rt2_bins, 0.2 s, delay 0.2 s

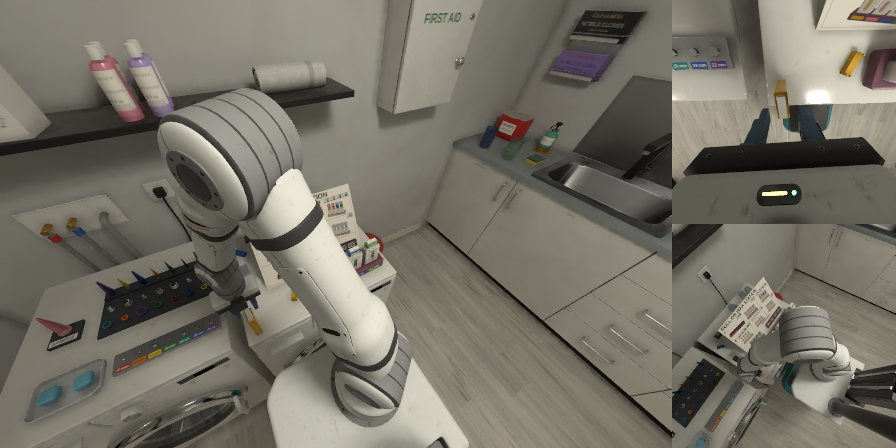R 371 215 141, 1 -1 -100, 7 -100 1, 40. Base. Camera -4 113 787, 62 -32 -71, -46 -89 0

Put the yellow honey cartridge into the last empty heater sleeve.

0 128 128 128 128 128 128 162 128 128 128
